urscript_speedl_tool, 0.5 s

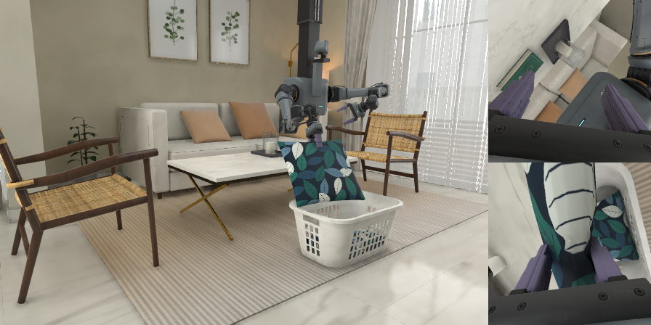R 380 244 1792, 8 90 -43, -32 43 84, 52. L 662 107 2351, -82 44 36, -51 -85 -15, 94. Base. Camera 815, 0 18 98, 100 -1 0

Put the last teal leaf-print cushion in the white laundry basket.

speedl(in_tool([-0.234, 0.021, 0.026, 0.05, -0.19, -0.40]), a=5) # right
rq_move(136) # right
speedl(in_tool([0.000, 0.000, 0.000, 0.00, 0.00, 0.00]), a=5) # left
rq_move(1) # left
set_base([0.000, 0.000, 0.000])
